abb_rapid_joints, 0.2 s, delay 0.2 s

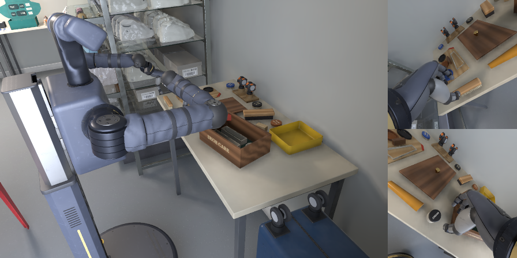R joints 84 5 -86 101 -132 97 -88, 492 92 104, 0 0 -100, 100 0 0, 36, tips 15 12 125, 15 81 125, 6 44 75, -10 40 66, -21 39 60. L joints 54 91 -60 114 73 -44 22, 494 421 94, 9 -1 -100, -99 14 -9, 21, tips 15 -21 124, 15 -72 125, 6 -43 74, -10 -40 66, -21 -39 60. Torso joints 630. Base. Camera -9 -912 727, 37 76 -53, 88 -48 -6
T_ROB_R: MoveAbsJ [84.0,4.7,-86.2,100.7,-132.2,97.1,-88.2], vmax, fine, tool0;
T_ROB_R: g_MoveTo 35.7;
T_ROB_R: Set_thumb [14.6,11.8,124.7];
T_ROB_R: Set_index [15.0,81.3,125.2];
T_ROB_R: Set_middle [5.9,43.6,74.5];
T_ROB_R: Set_ring [-9.9,40.3,66.1];
T_ROB_R: Set_little [-21.3,39.0,59.8];
T_ROB_L: MoveAbsJ [53.8,91.1,-60.1,114.0,73.4,-43.8,21.7], vmax, fine, tool0;
T_ROB_L: g_MoveTo 21.5;
T_ROB_L: Set_thumb [14.9,-21.3,124.2];
T_ROB_L: Set_index [15.4,-72.1,125.1];
T_ROB_L: Set_middle [6.2,-43.5,74.3];
T_ROB_L: Set_ring [-9.9,-40.0,66.1];
T_ROB_L: Set_little [-21.0,-39.0,59.9];
Set_torso [630.4];
Set_base [0.0,0.0,0.0];

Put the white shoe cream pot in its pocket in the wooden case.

T_ROB_R: MoveAbsJ [83.3,1.0,-87.3,97.9,-133.3,96.6,-86.9], vmax, fine, tool0;
T_ROB_R: g_MoveTo 35.4;
T_ROB_R: Set_thumb [14.3,12.3,124.3];
T_ROB_R: Set_index [14.7,81.6,125.2];
T_ROB_R: Set_middle [5.9,43.6,74.6];
T_ROB_R: Set_ring [-10.1,40.3,66.5];
T_ROB_R: Set_little [-20.5,39.0,59.6];
T_ROB_L: MoveAbsJ [53.7,91.0,-60.1,114.0,73.4,-43.8,21.6], vmax, fine, tool0;
T_ROB_L: Set_thumb [14.8,-21.4,124.2];
T_ROB_L: Set_index [15.4,-72.6,125.3];
T_ROB_L: Set_middle [6.2,-43.4,74.2];
T_ROB_L: Set_ring [-10.2,-40.1,66.7];
T_ROB_L: Set_little [-20.7,-39.0,59.9];
